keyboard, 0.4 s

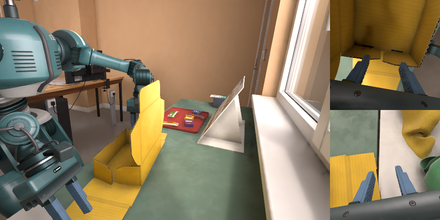R -167 328 294, 52 84 -15, -19 -6 -98, 42. L -85 302 693, -1 100 0, -96 -1 28, 59. Base. Camera 380, 1 30 95, 100 -3 0

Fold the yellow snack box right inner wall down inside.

R> d2 f32 s10 e1 l2 L> x1
